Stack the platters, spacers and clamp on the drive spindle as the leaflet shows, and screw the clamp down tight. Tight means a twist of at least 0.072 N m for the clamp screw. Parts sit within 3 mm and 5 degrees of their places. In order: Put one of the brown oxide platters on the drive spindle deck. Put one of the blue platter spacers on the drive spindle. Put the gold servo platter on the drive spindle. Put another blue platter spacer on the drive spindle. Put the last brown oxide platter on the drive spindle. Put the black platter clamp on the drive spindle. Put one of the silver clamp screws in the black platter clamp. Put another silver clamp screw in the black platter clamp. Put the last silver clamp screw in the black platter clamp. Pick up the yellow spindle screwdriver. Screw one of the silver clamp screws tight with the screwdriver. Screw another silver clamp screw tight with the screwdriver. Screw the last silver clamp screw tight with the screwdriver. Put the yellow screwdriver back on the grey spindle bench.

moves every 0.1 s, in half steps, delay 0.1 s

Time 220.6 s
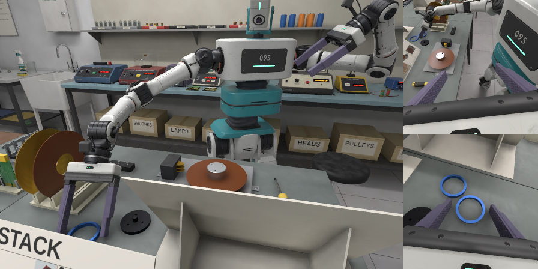C524 R426615351494574433400500508100e438557471 L588530454425566510504489599128e681533487

hold
R500500500500500500460
hold
hold
hold
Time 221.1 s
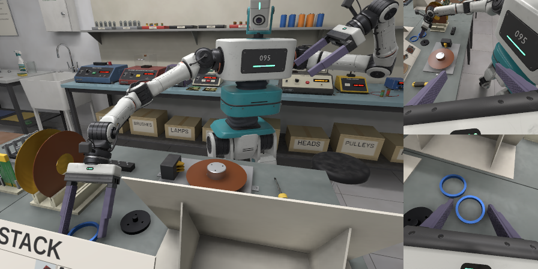C524 R425615351494574433400500508079e439557471 L588530454425566510504489599128e681533487

hold
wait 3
R503482503500498500500
R510460507500494500500
R532444525499486501500
R560438542500476503500
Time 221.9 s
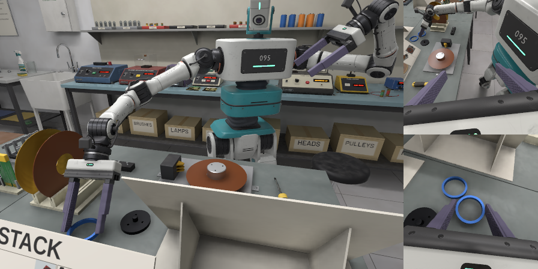C524 R426611352495574433400500507075e437555472 L588530453425566510504489599128e681533487

R575440555500470503500
R583448561499466501500
R588456566497462500500
R589462567497460500500
R585472568499460501500
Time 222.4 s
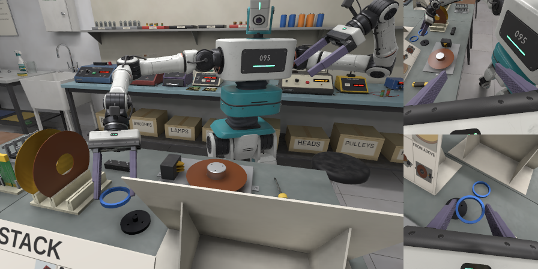C524 R446596367512572432402496479075e427529485 L588530454425566510504488599128e681533487

R578478567497462500500
R575482564496462498500
R572488561496460498500
R571494560499460499500
R571498557499460499500
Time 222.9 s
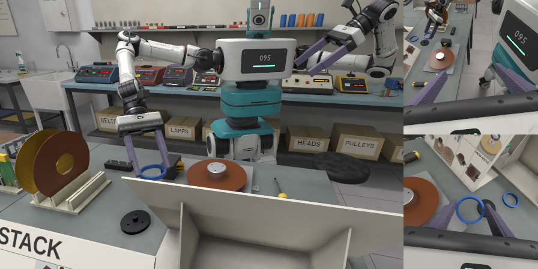C524 R468590385536570438416494445075e427511493 L588530454425566510504489599128e681533487

R570500553499460499500
R570502547499462499500
R571506543500462500500
R571508540503462500500
R577508534504462502500
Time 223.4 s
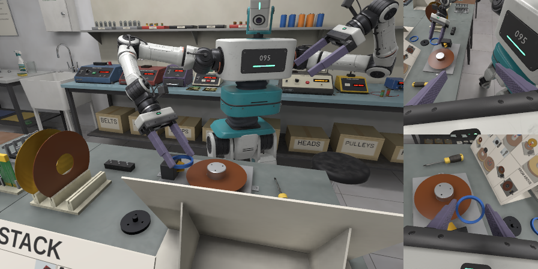C524 R487590399556570455442494419075e426515495 L588530454425566510504489599128e681533487

R581508527504462502500
R583512520508462503500
R580516512510466504500
R555524503506478503500
R528528501503488503500
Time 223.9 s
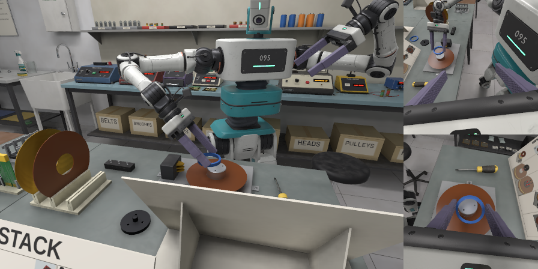C524 R510593406566573482475499403075e428533482 L588530454425566510504489599128e681533487

R511518503
R503506500
hold
hold
R499502501
R497506500
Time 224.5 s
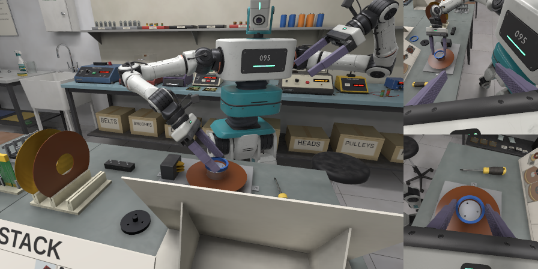C524 R514597406566574486480500402075e430539479 L588530454425566510504489599128e681533487

R500512500
R500516500
R500524500
R499530501
R499528501
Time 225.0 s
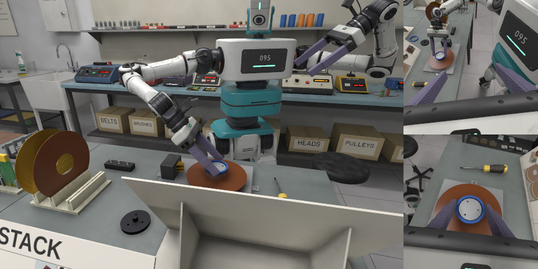C524 R514601406566574486480500402075e430540479 L588530454425566510504489599128e681533487

R499522501
R499512501
R499504501
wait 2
R499502501500500500515
hold
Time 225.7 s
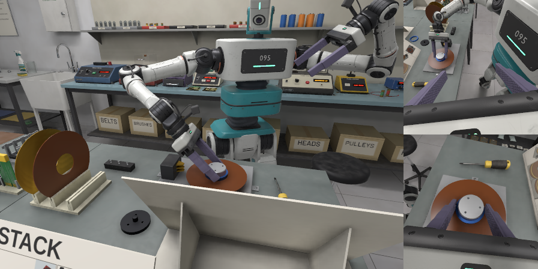C524 R514606406566574486480500402075e430542478 L588530454425566510504489599128e681533487

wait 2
R500502500
hold
R497492500
R494476500
R483454505500504500500
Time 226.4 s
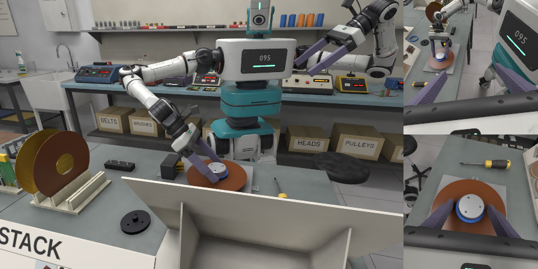C524 R513605406566574486480500402090e430541479 L588530454425566510504489599128e681533487

R464436515499512499500
R443434524499522499460
R424446528499530499460e487380582
R413456525499534496460
R406458518497534494500
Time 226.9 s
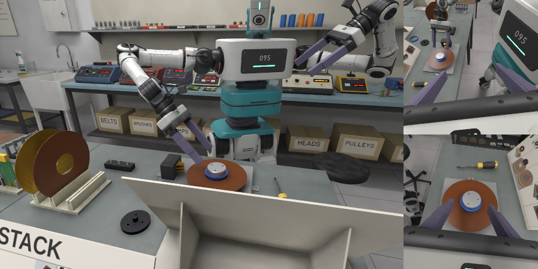C524 R501591411563574475464499407090e426519492 L588530454425566510504489599128e681533487

R402460513497534497460
R402460508497534497478
R401462503499536496500
R400464499499536496500
R401466498499534499500
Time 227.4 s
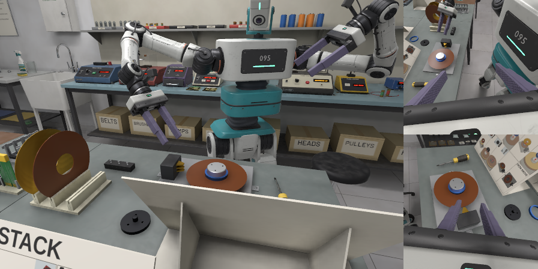C524 R473579414553570453435499424048e429502515 L588530454425565510504489599128e681533487

R400468499499534499500
R400472499497536497500
R400474499496536498500
R401476501497536500500
R404478503497536500500
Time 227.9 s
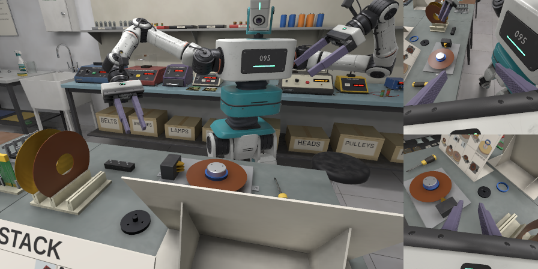C524 R445570414536567435413499451040e434498527 L588530454425566510504489599128e681533487

R404482506496536498500
R404486509496536498500
R404490512497536500500
R406494515499536499500
R409496521497536500500
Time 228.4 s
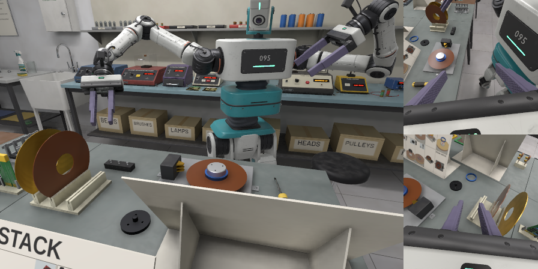C524 R418566416512565425401499483040e437495532 L588530454425566510504489599128e681533487

R410502525497536500500
R414506529497536500500
R419512531499536501500
R437516518499530501500
R465518498500516500500
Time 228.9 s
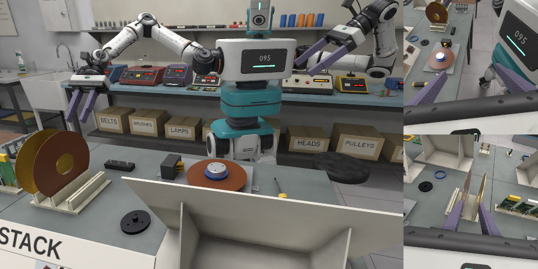C524 R394567424486563423402500518040e439493533 L588530454425566510504489599128e681533487

R485516490500506500500
R496508493
hold
hold
R500500500
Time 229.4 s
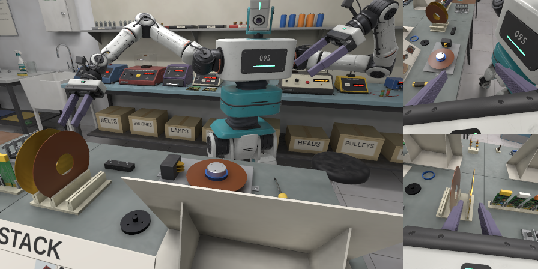C524 R389570423481562424403500525040e437493531 L588530454425566510504489599128e681533487

R497508489
R494520473
R492528463
R491530462
R491526470
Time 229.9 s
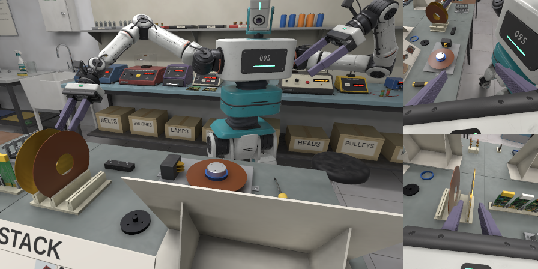C524 R388574418481563424403500525040e434496526 L588530454425566510504489599128e681533487

R495516483
R499508493
R500502497
hold
R500500500500500500460
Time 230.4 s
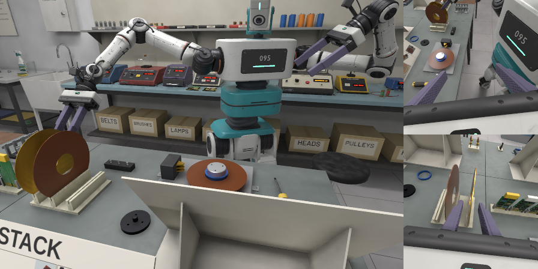C524 R387577413481563424403500525040e432499521 L588530454425566510504489599128e681533487

R500500500
hold
hold
hold
hold
hold
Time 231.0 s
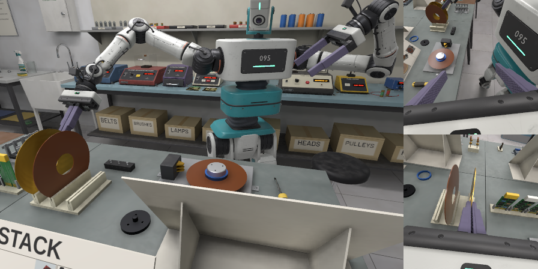C524 R387577413481563424403500525002e432499521 L588530454425566510504489599128e681533487

hold
R500482500
R500458500
R504428496497500506500
R509408492493500513500
R516406485487498521500
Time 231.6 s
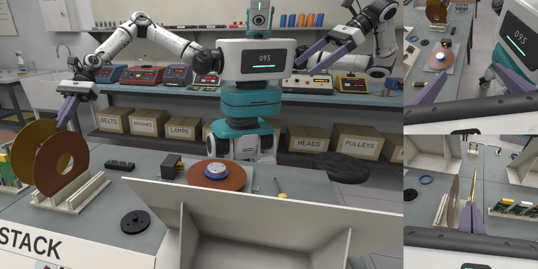C524 R387566412479561424403498525002e435493522 L588530453425566510504489599128e681533487

R523416478482496528500
R527430474479496531500
R529438475479494531500
R532446478481494532500
R533454480481494532500
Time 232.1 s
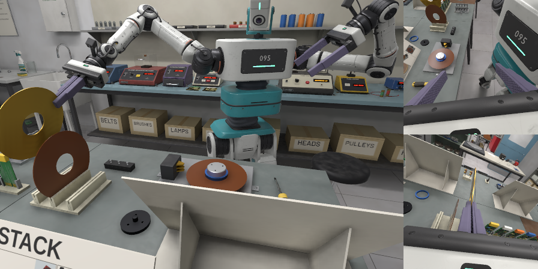C524 R394546406467540415406475524002e441486527 L588530453425566510504489599128e681533487

R536462480482492531500
R537468481482490531500
R540478484482490531500
R543486487485490531500e480534505
R547494488487490532500e479534501
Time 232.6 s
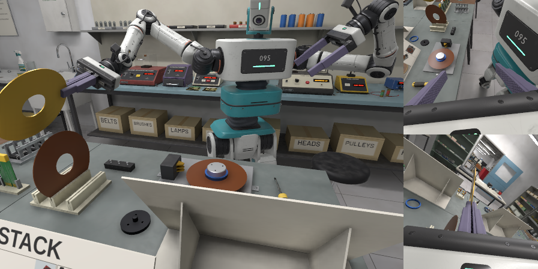C524 R405537401466515407416451523002e439490529 L588530454425566510504489599128e681533487

R551502493487488532500
R557512496488486531500
R561520500491486531500
R568530504492486532500
R575540506494486534500
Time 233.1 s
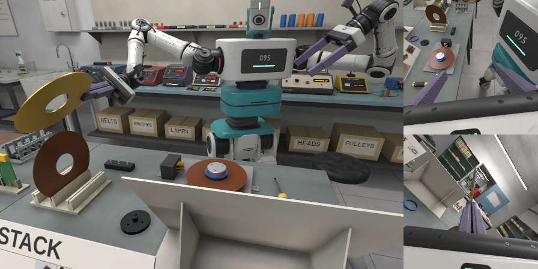C524 R420540400476495403432430521002e433499528 L588530454425566510504489599128e681533487

R582550510495486532500
R585556516496486531500
R586560520499486528500
R587562522501488527500
R587560522502488526500
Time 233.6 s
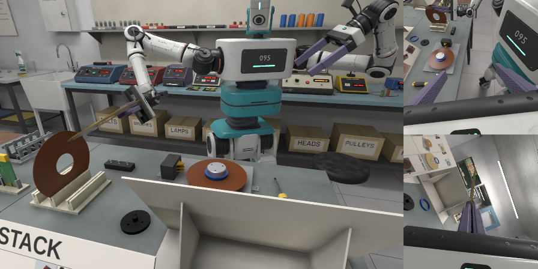C524 R443555405491487401453413515002e428506517 L588530454425566510504489599128e681533487

R587562525504490524500
R586560526504490521500
R589558526505490520500
R587558527505492520500
R588558529504492518500
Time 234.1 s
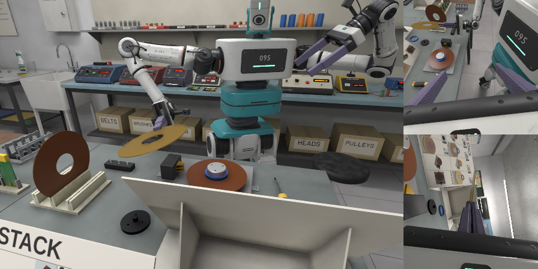C524 R468572412503490401472404508002e425517502 L588530454425566510504489599128e681533487

R590554528504492518500
R591552529505492517500
R590552530505492517500
R590550530505494517500
R590550530504494516500e541594442
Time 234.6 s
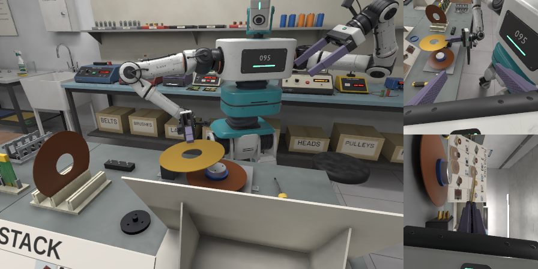C524 R493587420511496401489401502002e427538485 L588530454425566510504489599128e681533487

R584546527503494514500
R559540518501494513500
R531534509
R511518503500498503500
R503504500
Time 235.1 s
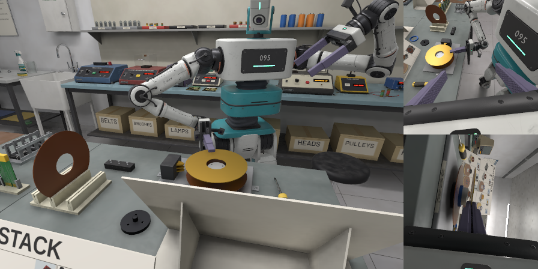C524 R509598426515500401499400500002e437559474 L588530454425566510504489599128e681533487

hold
hold
R500504500
R500510500
R500514500
R500514500
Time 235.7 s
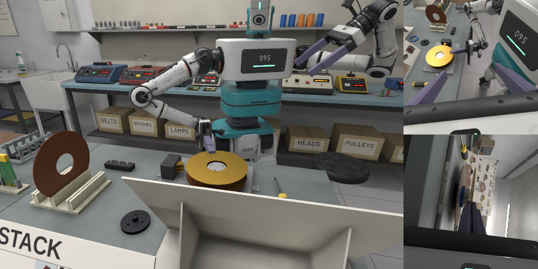C524 R509600426515500401500400500002e438560474 L588530454425566510504489599128e681533487

R500516500
R500516500
hold
R500502500
hold
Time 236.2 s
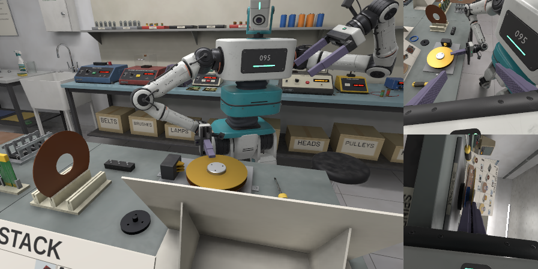C524 R509604425515500401500400500002e439562474 L588530453425566510504489599128e681533487

hold
R500500500499500501514
R500498500499500501511
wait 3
R500500500
hold
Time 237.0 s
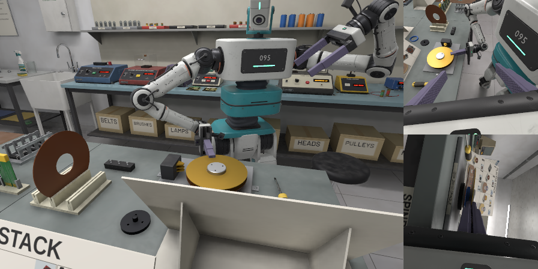C524 R509604425515500401501400500002e439562474 L588530453425566510504489599128e681533487

hold
hold
hold
R498502510
R497502528
R483490541500500494500
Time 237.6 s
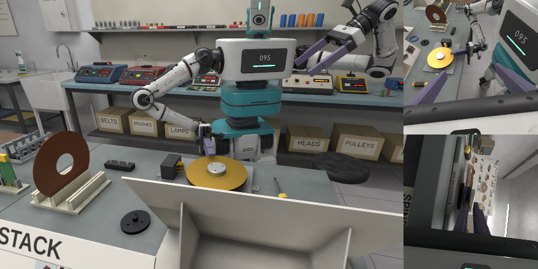C524 R509603426515500401500400501012e439562474 L588530453425566510504489599128e681533487

R464472543497502486500
R444450526495502477500
R431436497494500470500
R424430473494502467500
R425432459497504465500
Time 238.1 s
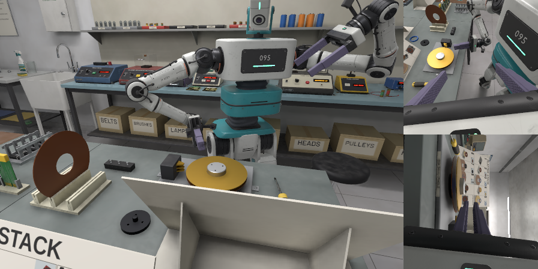C524 R497594433513495401484401503013e432551481 L588530454425566510504489599128e681533487

R428442450498506463540
R429450440501508463540
R435460432505510465540
R439468428509510466540
R445480422512512466540
